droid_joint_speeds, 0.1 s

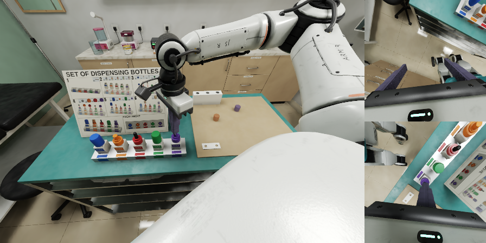R joints 118 48 -111 119 -74 82 158, 385 -196 138, 1 0 -100, 100 -2 1, 0. L joints 122 71 -91 121 115 -109 54, 330 310 251, 0 0 -100, 0 -100 0, 128. Torso joints 372. Base. Head -36 46. Camera 135 -47 482, 56 -41 -72, -59 -81 0

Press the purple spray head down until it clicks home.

[-0.09, 0.01, -0.05, 0.03, -0.11, -0.08, 0.02, 1.00, 0.00, 0.00, 0.00, 0.00, 0.00, 0.00, 0.00, 0.00, -0.002, 0.000, 0.000, 0.00, 0.00, 0.00]
